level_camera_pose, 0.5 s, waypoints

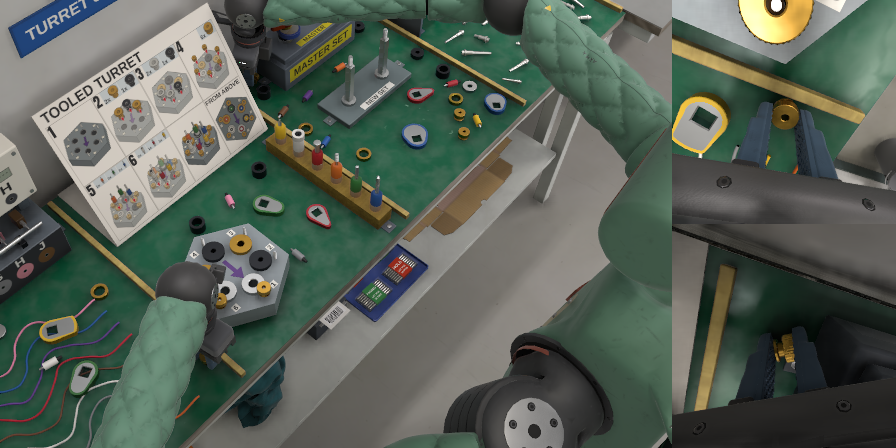R -163 1179 1224, -5 99 11, 18 -10 98, 17. L -196 1177 566, 0 100 0, 85 0 -53, 22. Base. Camera 1198, 1 82 58, 100 -2 0
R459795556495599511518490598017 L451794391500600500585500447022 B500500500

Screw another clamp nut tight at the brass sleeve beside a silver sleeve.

R461780553495599511518490598000 L450781394500600500599500512000
